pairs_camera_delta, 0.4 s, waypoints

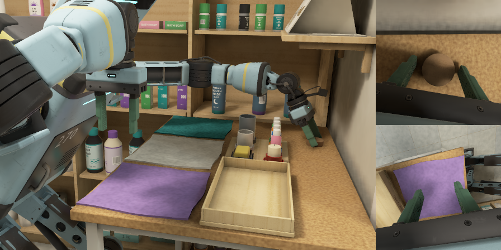R -144 2 769, -3 96 27, -97 -9 21, 57. L 423 47 1241, 43 90 1, -46 23 -86, 76. Base. Camera 397, 2 -96 -27

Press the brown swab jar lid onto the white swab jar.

R: position x=+0 y=+0 z=+0 | L: position x=+1 y=+2 z=+0 rotation rx=+0.0 ry=+0.0 rz=-0.1 grip=-3 | base forward=+0 left=+0 turn_left=+0.0
